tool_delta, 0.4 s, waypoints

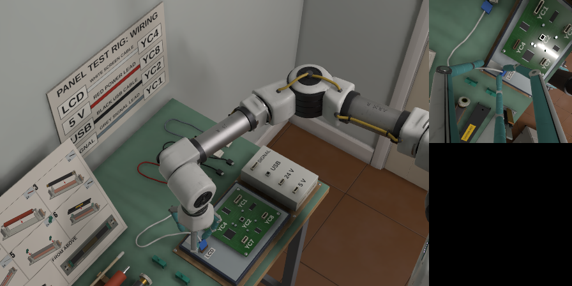R -35 1373 807, 2 99 15, 81 7 -59, 40, tips 0 -51 199, 16 4 202, -11 2 201. Base. Camera 1437, 0 78 63, 100 0 0

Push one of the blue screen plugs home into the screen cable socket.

R500500501500500500502t500499500i466502489m523505492 B500500500
